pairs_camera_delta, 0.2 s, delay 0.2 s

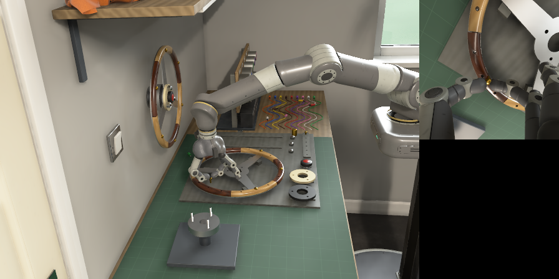R 4 139 1583, 6 87 48, 91 -24 33, 4, tips 0 -16 158, 30 98 176, 0 11 160, -30 95 176. Base. Camera 879, -6 -90 -43

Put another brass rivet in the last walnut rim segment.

position x=-9 y=+6 z=-6 rotation rx=-0.4 ry=-0.2 rz=+0.5 grip=-4 thumb thumb_x=+0 thumb_y=+5 thumb_z=-3 index index_x=+0 index_y=+0 index_z=+0 middle middle_x=+0 middle_y=-8 middle_z=-5 ring ring_x=+0 ring_y=+1 ring_z=+0
